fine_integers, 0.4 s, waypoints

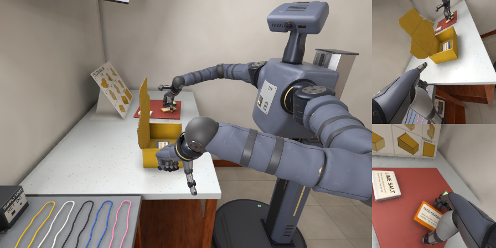R 532 -462 827, 0 0 -100, 45 -89 0, 82, tips 15 -2 125, 21 95 125, 4 95 125, -13 96 122, -27 93 108. L 480 337 936, 2 -3 -100, -54 84 -4, 96, tips 17 31 114, 27 -146 94, 5 -40 64, -9 -38 59, -21 -38 54. Base. Camera 488 813 1326, -5 -90 -43, -100 4 4
53241,-46158,82732,30540,7329,-44,8157,1474,-164,12458,2110,9510,12545,355,9476,12510,-1278,9616,12193,-2679,9285,10777,47956,33676,93571,-8859,30059,-561,9600,1697,3139,11366,2684,-14572,9444,533,-4013,6410,-935,-3784,5895,-2127,-3789,5433,0,0,0

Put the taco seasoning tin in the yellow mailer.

53214,-46169,82664,30541,7320,-48,6169,1474,936,12458,2110,8310,12545,355,8276,12509,-1278,8516,12193,-2779,7985,10877,47954,33689,93591,-8863,30057,-562,9600,1706,3120,11378,2689,-14676,9291,534,-3982,6431,-948,-3788,5904,-2056,-3729,5481,8,0,2
